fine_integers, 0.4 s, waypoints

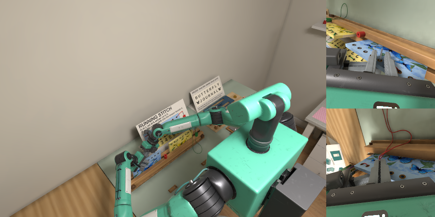R 607 174 141, 0 62 -79, 0 -79 -62, 3. L 567 182 143, 0 -61 -79, 0 79 -61, 18. Base. Camera -138 555 1279, 60 -45 -66, -63 -77 -5
60727,17359,14052,-24741,-31,8,260,56715,18195,14346,71,-29695,10210,1760,0,0,0

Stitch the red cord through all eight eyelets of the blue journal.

60537,17410,14050,-24742,-41,14,0,56647,18063,14041,77,-29704,10210,1760,5,3,-1
